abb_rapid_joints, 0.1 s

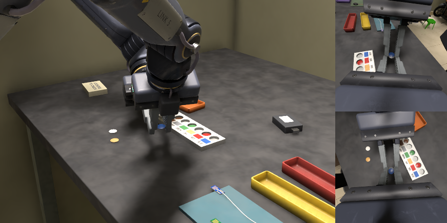R joints 17 44 36 101 -26 37 -52, 489 -42 57, 8 49 -87, 99 -16 0, 16. L joints 6 56 12 89 38 51 55, 492 -24 39, -14 -85 -50, -99 16 1, 22. Torso joints 454. Camera 237 -725 393, 33 85 -40, 93 -38 -3
T_ROB_R: MoveAbsJ [16.6,44.2,35.6,100.8,-26.3,37.3,-51.9], vmax, fine, tool0;
T_ROB_R: g_MoveTo 15.6;
T_ROB_L: MoveAbsJ [6.4,56.1,12.2,88.7,38.5,51.4,55.4], vmax, fine, tool0;
T_ROB_L: g_MoveTo 22.0;
Set_torso [453.8];

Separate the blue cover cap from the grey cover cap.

T_ROB_R: g_MoveTo 0.3;
T_ROB_L: MoveAbsJ [6.4,56.1,12.2,88.7,38.5,51.4,55.5], vmax, fine, tool0;
T_ROB_L: g_MoveTo 16.0;
